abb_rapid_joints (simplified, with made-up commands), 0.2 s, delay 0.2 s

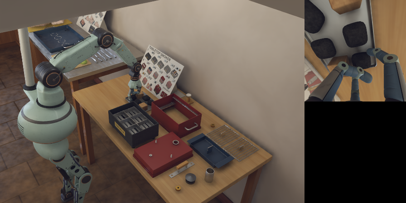R joints -3 60 81 -1 35 -131, 570 24 31, 0 -1 -100, -70 71 0, 57, tips 0 29 103, 35 21 147, -35 19 147. Torso joints 311. Base. Camera -436 -1523 1301, 49 65 -58, 81 -59 2
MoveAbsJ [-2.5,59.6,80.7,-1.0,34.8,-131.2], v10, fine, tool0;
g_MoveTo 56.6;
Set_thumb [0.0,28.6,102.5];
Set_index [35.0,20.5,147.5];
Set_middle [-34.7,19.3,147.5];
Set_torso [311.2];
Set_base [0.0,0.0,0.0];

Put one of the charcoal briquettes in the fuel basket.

MoveAbsJ [-1.6,50.6,85.9,-0.8,38.6,-132.4], v300, fine, tool0;
g_MoveTo 41.4;
Set_thumb [0.0,28.3,103.1];
Set_index [25.9,18.7,145.6];
Set_middle [-25.6,18.1,145.6];
Set_base [-0.1,-0.2,0.0];
